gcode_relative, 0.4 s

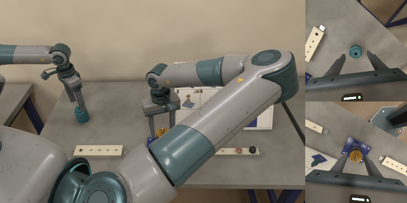R 501 -205 955, 0 0 -100, -56 83 0, 65. L 564 223 948, 0 0 -100, 48 88 0, 87. Base. Camera -98 -412 1654, 71 28 -65, 32 -94 -6

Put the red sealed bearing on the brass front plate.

T1 G91 G1 X-0.9 Y0.4 Z13.3
